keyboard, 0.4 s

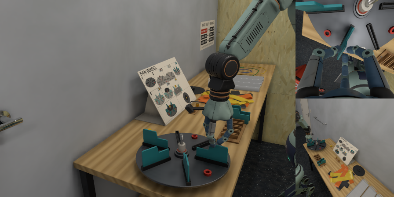R 200 408 686, -4 100 0, 55 3 84, 15, tips 0 -19 146, 12 7 145, -12 8 146. Base. Camera 529, -2 34 94, 100 6 0

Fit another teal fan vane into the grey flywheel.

> d14 r28 w24 q12 z5 thumb 0 2 1 index 1 1 1
